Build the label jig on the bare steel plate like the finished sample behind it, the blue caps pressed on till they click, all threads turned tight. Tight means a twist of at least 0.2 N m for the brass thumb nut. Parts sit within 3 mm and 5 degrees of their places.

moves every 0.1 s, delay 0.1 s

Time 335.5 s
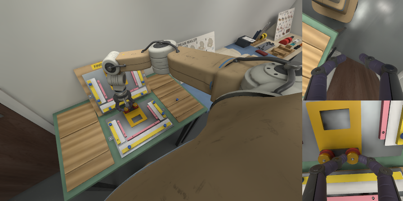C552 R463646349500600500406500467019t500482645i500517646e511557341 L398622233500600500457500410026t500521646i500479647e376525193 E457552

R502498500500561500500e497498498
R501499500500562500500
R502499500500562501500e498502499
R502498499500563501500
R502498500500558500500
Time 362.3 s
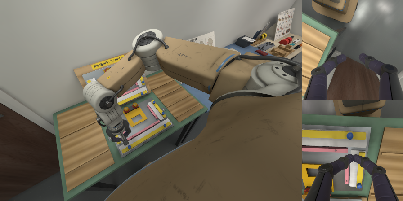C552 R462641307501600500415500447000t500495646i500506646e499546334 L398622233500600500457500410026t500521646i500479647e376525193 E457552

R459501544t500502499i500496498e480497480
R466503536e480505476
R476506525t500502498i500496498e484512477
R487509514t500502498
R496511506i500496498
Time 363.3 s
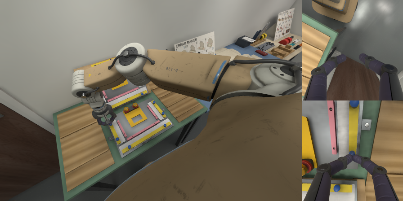C552 R442647327500600500415500447000t500493645i500507646e490551321 L398622233500600500457500410026t500521646i500479647e376525193 E457552

R503511500t500506499i500492498
hold
Rt500505499
R503509499t500506499
R503504499
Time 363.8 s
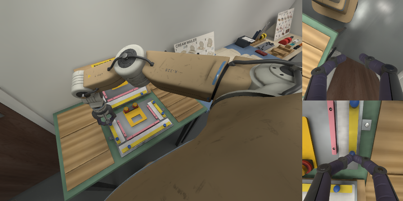C552 R442647327500600500415500447000t500493645i500507646e489552321 L397622234500600500457500410026t500521646i500479647e376525194 E457552

R503498500
R503492499t500506498i500491497
R503489499
R503491498t500506497i500490496
Rt500507497i500489495
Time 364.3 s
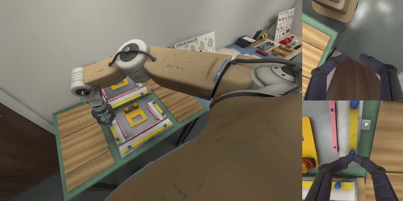C552 R443645326500600500415500447000t500494646i500507647e491549323 L398622233500600500457500410026t500521646i500479647e377525193 E457552

Rt500508496i500487494
Rt500509496i500486494
Rt500510495i500485493
Ri500484492
Rt500505497i500491496
R503499499t500502499i500496498
Rt500502499
Ri500497498
Rt500502498
hold
R504492500500498500500t500495500i500503500
R507484500500496500500t500481502i500518502
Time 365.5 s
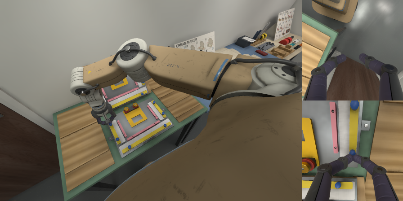C552 R443644326500600500416500446000t500493645i500507646e491548324 L398622233500600500457500410026t500521646i500479647e376525193 E457552

R511473501500493500500t500472501i500530501
R515464501500489500500t500472500i500529500
R522459502500485500500t500483499i500519499
R530460503499481500500e525466524
R543470505499477500500i500503500e533465527
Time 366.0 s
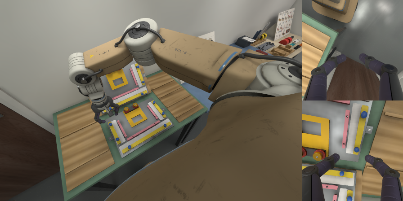C552 R449631327500600501425500434057t500462646i500536647e498539332 L398622233500600500457500410026t500521646i500479647e377525193 E457552

R556483507499473499500e541474529
R566493507500470499500e546484528
R568497508500469499500t500501500i500499500
R568499507499470499500
R566500508499472499500
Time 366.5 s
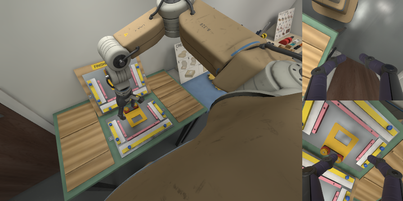C552 R476622330499600501464500407062t500460646i500539647e520526347 L398622233500600500457500410026t500521646i500479647e376525193 E457552

R561500507500477499500
R553499506500482499500
R540499504500488499500
R527499502500493499500
R515499500500496499500
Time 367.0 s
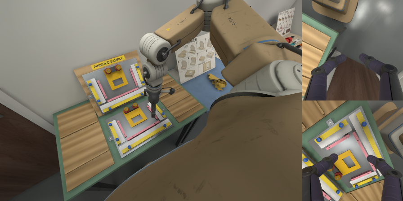C552 R504622334499600500501500400061t500461646i500539647e546526354 L398622233500600500457500410026t500521646i500479647e376525192 E457552

hold
R501499499
hold
hold
hold
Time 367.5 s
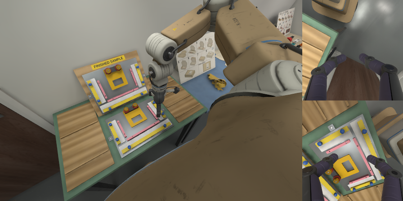C552 R507622334500600500505500400061t500461646i500539647e549526354 L398622233500600500457500410026t500521646i500479647e376525193 E457552

R500499499
R499499499
hold
hold
hold
hold
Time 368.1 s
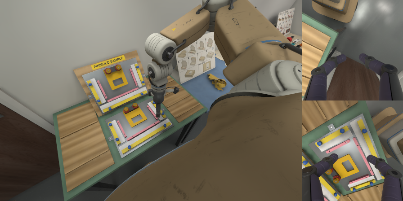C552 R507623334500600500505500400061t500461646i500539647e549526354 L398622233500600500457500410026t500521646i500479647e376525193 E457552

hold
hold
hold
hold
hold
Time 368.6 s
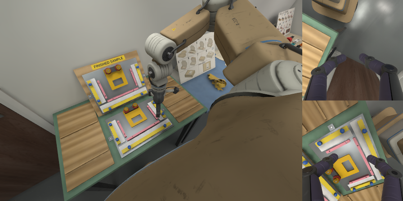C552 R507623334500600500505500400061t500461646i500539647e549526354 L398622233500600500457500410026t500521646i500479647e376525193 E457552

done
